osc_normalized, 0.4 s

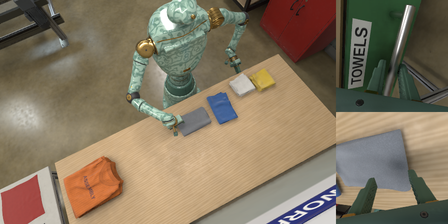R 483 -231 902, 0 34 -94, 1 -94 -34, 55. L 246 460 705, 86 0 -50, -50 -1 -86, 22. Base. Camera 860 -366 2189, -36 7 -93, 42 90 -9

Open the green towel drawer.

[0.000, 0.000, 0.000, 0.000, 0.000, 0.000, -0.01, -0.001, 0.000, -0.002, 0.000, 0.000, 0.000, 0.80, 0.000, 0.000, 0.000]
